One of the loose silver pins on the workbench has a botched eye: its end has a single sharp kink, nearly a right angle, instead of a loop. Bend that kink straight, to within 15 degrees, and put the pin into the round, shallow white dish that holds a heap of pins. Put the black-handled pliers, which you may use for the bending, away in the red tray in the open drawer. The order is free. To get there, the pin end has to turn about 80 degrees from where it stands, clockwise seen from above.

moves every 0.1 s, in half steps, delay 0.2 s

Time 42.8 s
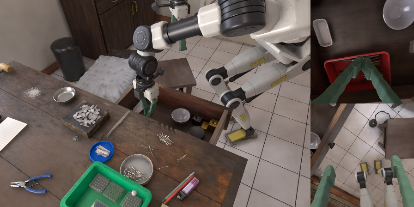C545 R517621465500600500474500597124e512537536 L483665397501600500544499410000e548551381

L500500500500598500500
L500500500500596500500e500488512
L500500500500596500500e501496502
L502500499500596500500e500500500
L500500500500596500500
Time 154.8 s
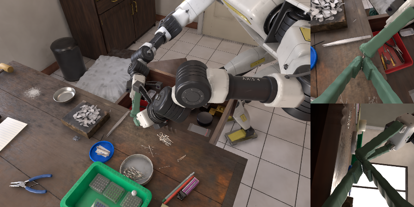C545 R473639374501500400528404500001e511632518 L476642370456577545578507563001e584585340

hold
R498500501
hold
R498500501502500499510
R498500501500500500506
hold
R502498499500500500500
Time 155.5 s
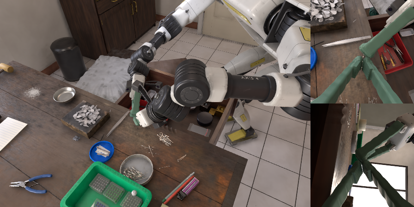C545 R473638374501501400528404499005e510632519 L476642370457578545578507563000e583585340

hold
hold
hold
R500496500
R498498504
R494500506
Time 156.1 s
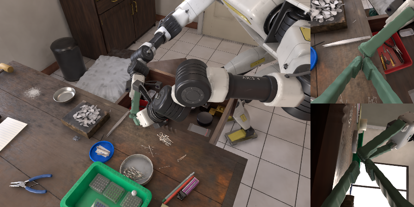C545 R472639374501501400528404499013e510632519 L476641370456577546578507562001e584585340

R490502511
R488506512
R490506511
R492504507
R494504506
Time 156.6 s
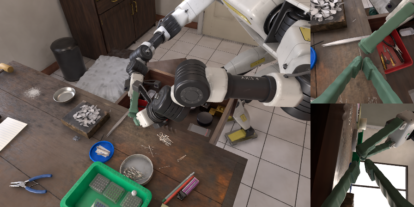C545 R470639377501501400528404499012e509632520 L476642370457578545578507562001e583585340

hold
hold
hold
R500500500500500500518
hold
hold
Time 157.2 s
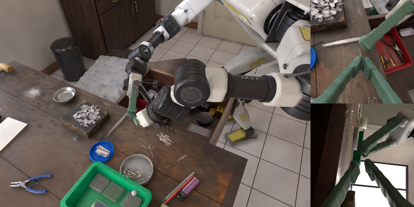C545 R470639377501501400528404499012e509632521 L476642370457578545578507562001e583585340

hold
hold
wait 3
R497498502500500504500
R491496505503498512500
R485492509505498520500 L500498500
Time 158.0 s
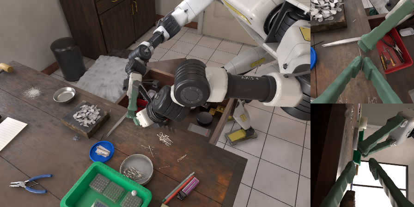C545 R470639377501501400528404499030e509632521 L476642370457578545578507562001e583585340

R479488512507498528500 L500496500
R476488514509496532500 L500494500
R473488514510496533500 L498494501
R475490513511496535500 L498494501
R478490511510496536500 L498492501
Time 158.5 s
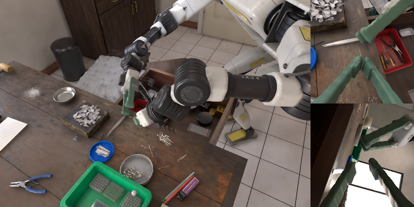C545 R465637380502507400550413495030e504623523 L476641370457578545578507563001e583584340

R483494507510496536500 L498486501
R488498503510496536503 L497480502
R489500502510496536503 L498476504
R491500501510496536500 L496476505e496482505
R491502501511498535500 L495476503
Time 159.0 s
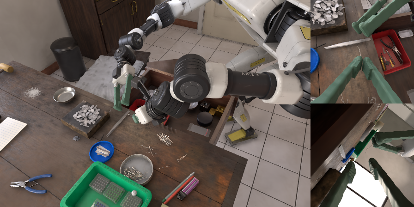C545 R460635382502518402578438490033e501614523 L475637371456578545578507563001e582582341

R493500500510498533500 L495474503
R493502500509496534500 L495474503
R491502501510496536500 L495474503
R491500501510496536503 L493478504498502501500
R491500501511496535500 L492482507495504503500
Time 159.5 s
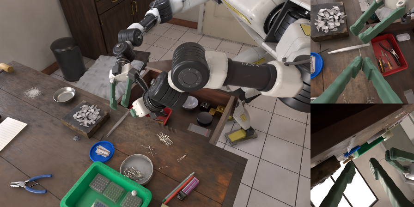C545 R458636382498526404593465488033e500608523 L474630372456578545578507563001e580578343

R493502500511498535500 L487486510489510504500
R493500500509498534500 L483492510482516508500
R491500501509496534500 L479498512478518511500
R489502502510496536500 L479500515478520513500
R493502500510496536500 L478500513475522513500
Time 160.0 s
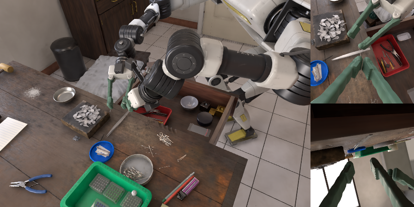C545 R455636383490534406599502490036e499602523 L470627374456580540583519552001e576575345

R491500501510496536503e501492497 L476500514473522514500
R491500501509496534500e501500497 L475500517473522514500
R493502500510498533500e501500497 L478500513476522514500
R493500500510498533500 L478500513476522514500
R495498499509496532500e501500497 L478500513475520513500
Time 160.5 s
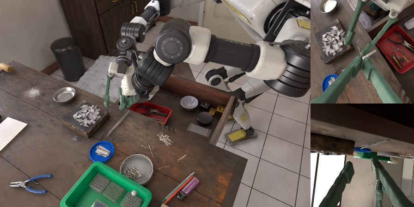C545 R453636383482537409595532495039e499600522 L464627378454583531588537530001e572572348

R494500501507498524500 L479500515477520512500
R496502500504500514500 L480500514478518511500
R497500499501500506500 L485500509485514509500
L491498505490510506500e501488502
L497500502e501492502
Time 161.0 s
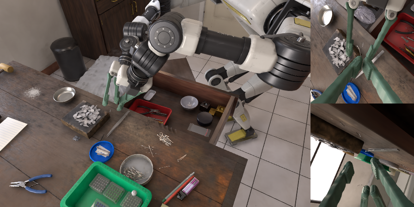C545 R451636383475538411585552499039e499599522 L459627382450584523586551504001e569570351

hold
L500502500500500500500
hold
hold
L498500501498500501500
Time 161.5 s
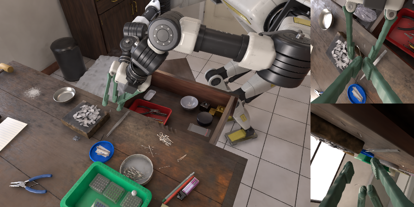C545 R451637383475539411585552499039e499599522 L458627382449583522585553499001e569569351

R497500502501500502500 L497502499
R495502503 L497504499496502500500
R494502506503500501500 L498504501494504501500
R491504508 L495504503492506502500
R489502509503502501503 L494506501492506502500
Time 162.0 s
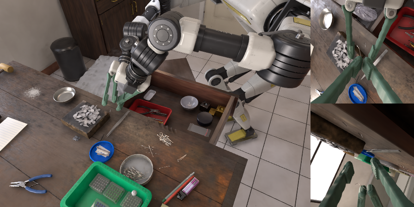C545 R451637383475539411585553499039e499599522 L457627382448583520585553497001e569568351

R489504509504502500503 L494506501491506501500
R489504509504500500503 L494506501489508502500
R487504510505500501500 L494506501490508503500
R487504510 L494508501490506503500
R489504509503502501500 L494508501490506503500
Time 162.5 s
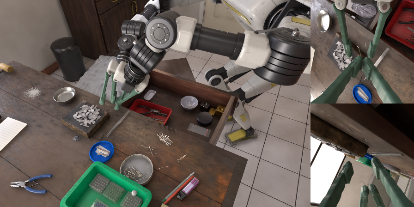C545 R448638385475542413585553501042e499598522 L456629382448584516583554487001e567568353

R490506511504502500500 L493506504490508503500
R490504511505500501500 L492506502489508502500
R489504509505500501500 L494506501488506503500
R487504510 L494506501489506504500
R489504509503502501500 L494506501490508503500
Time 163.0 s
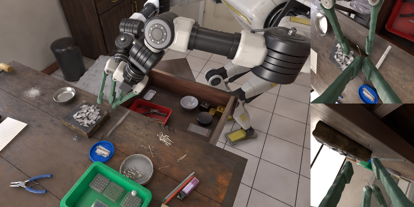C545 R445639388474545415584554502042e499596523 L454631383447584512581554477001e565568354

R487506510505502501500 L494506501490508503500
R487504510 L492506502489506502500
R490504511504500500500 L494506501489506502500
R488504512504500500500 L492506502490506503500
R489504509504502500500e502504496 L494506501490508503500
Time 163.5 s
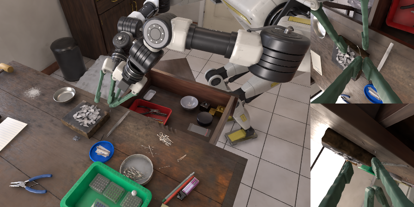C545 R442640391472548417584554503042e499595522 L452632384445583507577554466001e564567355

R491504508503502501503e499508498 L494506501490506503500
R492506507503500501503e502504499 L495504503492506502500
R492502507503500501503e501498497 L497504502494504501500
R496500505503500501500 L498504501496504500500
R497502502
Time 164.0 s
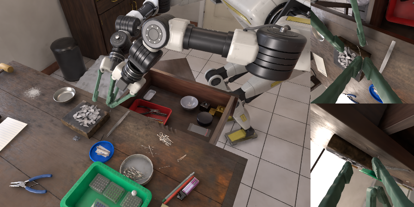C545 R439641393472551419584554505045e499596522 L450634384443582504573552457001e563567356

hold
R500500500
hold
hold
hold
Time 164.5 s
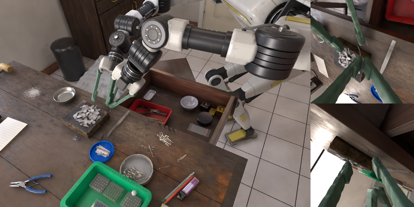C545 R439641394472551419584554505045e499595522 L450634384443582503573552455001e563567356

hold
R504502500498500501497
R509502499497496502492
R513504499495492503500
R518504499493492504491
R523502496492492502500
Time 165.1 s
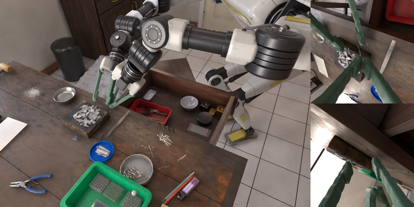C545 R440641394472550418583555506037e498597524 L450634384443582503573552455001e563567356

R521498497492492502493
R518494494
R514490492498496501493
R512486488
R508488490
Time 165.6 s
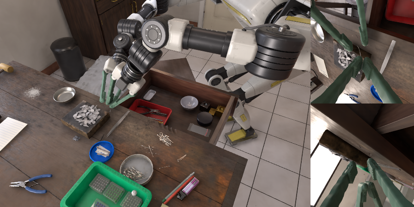C545 R445641392476544414581558507021e496599528 L450634384443582503573552455001e563567356

R506492494
R505494497
hold
R502500499500500500497
hold
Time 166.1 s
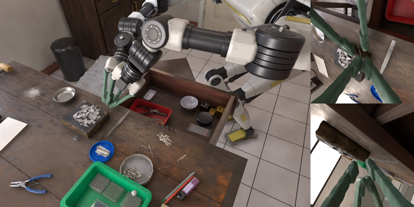C545 R447639391477544413581558508017e496598527 L450634384443582503573552455001e563567356

hold
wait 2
R499500498
R498502497
hold
R501502497
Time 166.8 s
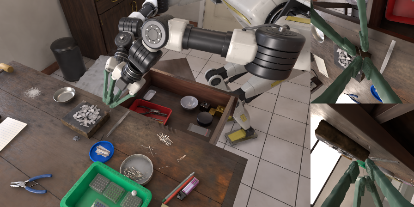C545 R447639390477544413581558508014e497598526 L450634384443582503573552455001e563567356

hold
hold
hold
R500500500500500500486
hold
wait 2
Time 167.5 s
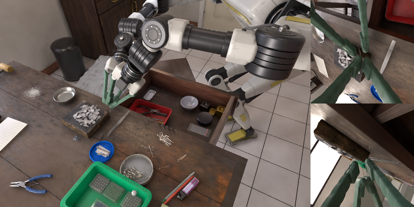C545 R447639390477544413581558508010e497598526 L450634384443582503573552455001e563567356

hold
hold
hold
hold
L500500500500500500510
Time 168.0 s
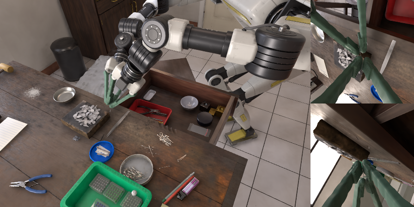C545 R447639390477544413581558508001e497598526 L450634384443582503573552455001e563567356

L500500500500500500506
hold
hold
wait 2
L500500500503494501500
L498502501505488501500
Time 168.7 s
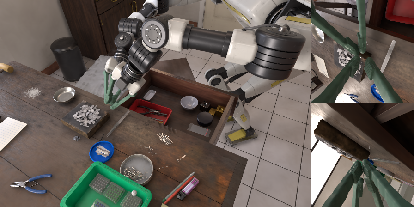C545 R447639390477544413581558508001e497598526 L450634384443582503573552455012e563567356

L498502501510484501500e496516498
L498502501512478500500
L498502501513474502500
L499502503513474502500
L498502501514474501500
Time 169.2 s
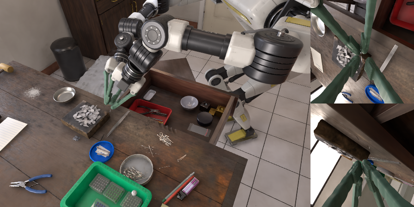C545 R447639390477544413581558508001e497598526 L450635385442581500579556476012e562570356

L498502501514476501500
L498504501513476502500
L498502501513476502500
L499500503510480501500
L500502500507486500500
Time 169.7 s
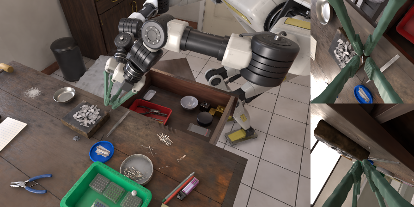C545 R447639390477544413581558508001e497598526 L449635385441581498581559500012e561572356

L500502500
L500500500503498501500
hold
L500500500500500500500
L500500500500500500488
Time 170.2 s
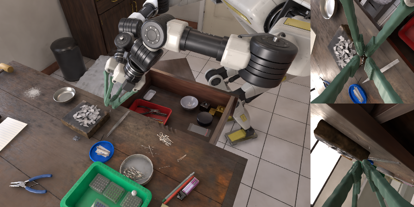C545 R447639390477544413581558508001e497598526 L450635385441581497581559507012e561573356

hold
hold
hold
hold
hold
hold
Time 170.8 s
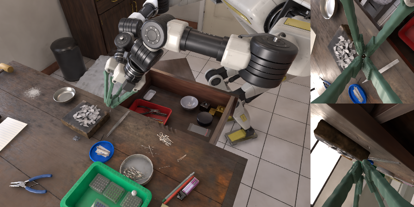C545 R447639390477544413581558508001e497598526 L450635385441581497581559507001e561573356

hold
R500500500500500500516
hold
hold
hold
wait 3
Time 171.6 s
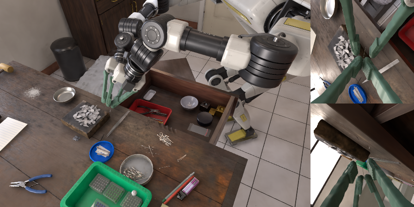C545 R447639390477544413581558508022e497598526 L449635385441581497580559507001e561573356

hold
R502500499 L504502500503496498500
R503500498499498503500 L506502499509490495500
R508502498500496507500 L510502497512484493500
R508502498500496507500 L513502495515482491500
R510502497500494507500 L516504495520480491500
R510502497498494508500 L516504495522476489500
R510502497499494510500 L517504497522476489500
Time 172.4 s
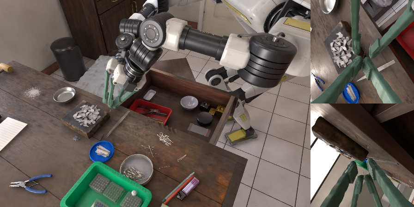C545 R448639389477543413578561510022e497598526 L452636384446584499582553523001e560573356

R510502497499494510500 L517502497522478489500
R511500496498494508500 L516502495522476489500
R511500496500494507500 L517502497522476489500
R510500497501494509500 L517504497519478489500
R510500494499494510500 L517502497519478489500e500488500
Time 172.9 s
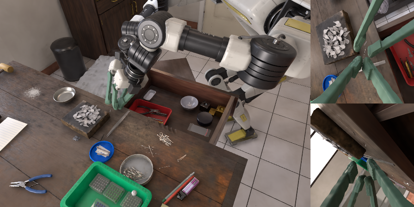C545 R452640388479540411572568514022e496599528 L457637383455589506577536553001e560574356

R510500494498494508500 L515502498522478489500e506482499
R510500497500494507500 L515502498522476489500e506492499
R511498496500494507500 L517502497522476489500
R512500493499494510500 L517502497522478489500
R512502493499494510500 L515502498522478489500e507500496
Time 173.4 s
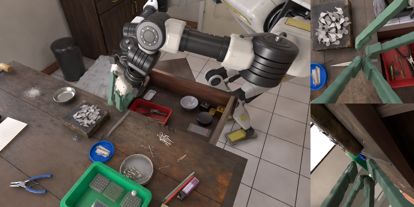C545 R454640387481538410565574518022e496599528 L461637382461591514565516574001e561572355

R512500493498494508500 L513502499522478489500e510490497
R513498495500496507500 L515500498520476491500
R513498495501496509500 L515500498520476491500
R514498492499494510500 L516500500522478489500
R514500492498494508500 L515500498522478489500e508504490
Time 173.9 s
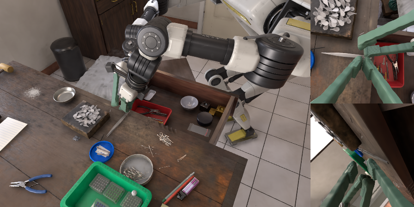C545 R458639385482536408558579520022e496600528 L465637382466591524548495587001e563573354

R514498492500494507500 L513500499522478489500e511496491
R515498491500494507500 L514500501522478489500e514498492
R515500491499494510500 L516500500522476489500e512512486
R514500492499494510500 L513500499522476489500e513516487
R514498492500494507500 L512500497520478491500
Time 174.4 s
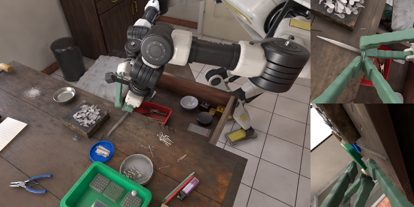C545 R461639383484534407551583522022e497600526 L469637382468588534529475592001e567574351

R515498494500494507497 L512496500518480492500
R511498496499496505500 L510498501517484493500
R507500496499498505500e500510500 L507500500511488496500
R503502498499498503500e500510500 L503502498505494497500
Re500504500
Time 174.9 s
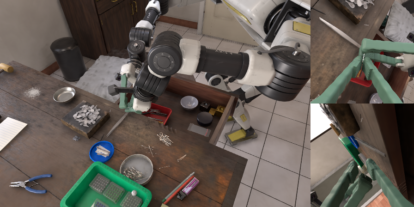C545 R465639381486533406543587524019e497600526 L472637382468584543509457590001e570578348

hold
L500500500500500500500
L500500500
hold
hold
hold
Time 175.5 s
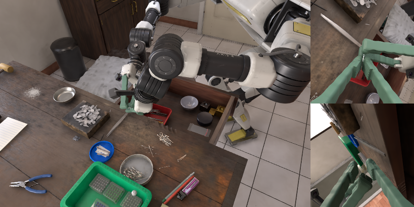C545 R465639381487532406543587524019e497601526 L472637381468584544508456590001e570578348

R499502503500500500497
hold
R500502504
hold
hold
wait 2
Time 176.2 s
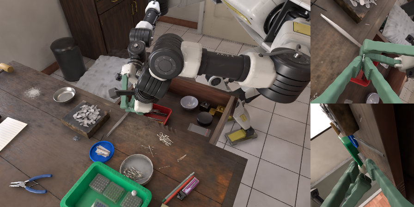C545 R465639382487532406543587524016e497601527 L472637381468584544508456590001e570578348

hold
R500500500500500500491
hold
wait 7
R500500500
hold
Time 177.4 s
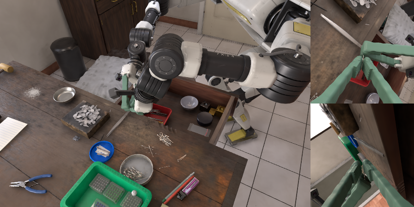C545 R465639382487532406543587524004e497601527 L472637381468584544508456590001e570578348

hold
R500500500500500500495
hold
hold
hold
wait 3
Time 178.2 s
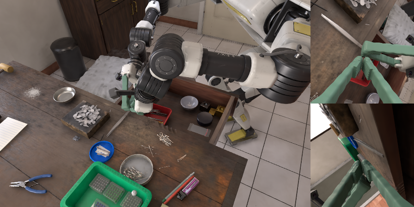C545 R465639381486533407543587524000e497600527 L472637381468584544508456590001e570578348

hold
R500500500500500500518
hold
hold
R500500500
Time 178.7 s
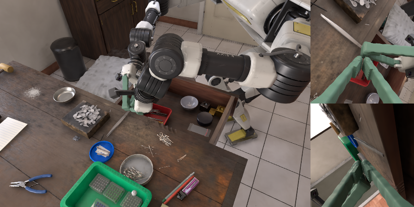C545 R465640382487532406543587524006e497601527 L472637381468584544508456590001e570578348

hold
hold
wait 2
R500500500500502496500
R498500501500504488506
R496502505502508480500
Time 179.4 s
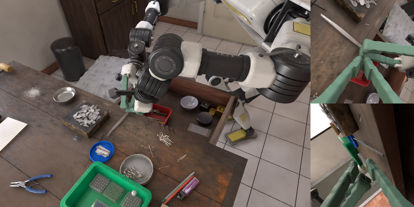C545 R465639382487533406545586524018e497601527 L472637381468584544508456590001e570578348

R494504506503510473510
R494502506502512468500
R496502505501514467513
R496504505501514467500
R498504504501512467513
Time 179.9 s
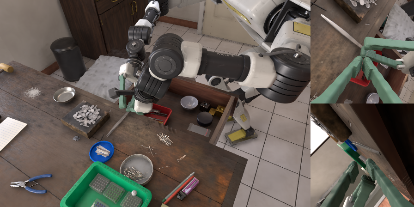C545 R464640383486537408566572519020e497602527 L472637381468584544508456590001e570578348

R498504501503512466500
R499506503503514466503
R499506503501514467500
R498504504501514467500
R498504504503512466500
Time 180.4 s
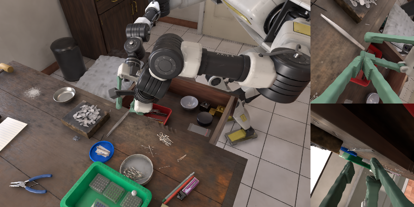C545 R463641384488542410588547510036e498603525 L472637381468584544508456590001e570578348

R499504503503512466505
R501504502501512467500
R501504502502512471500
R497504502501510478500
R498502501501506486500
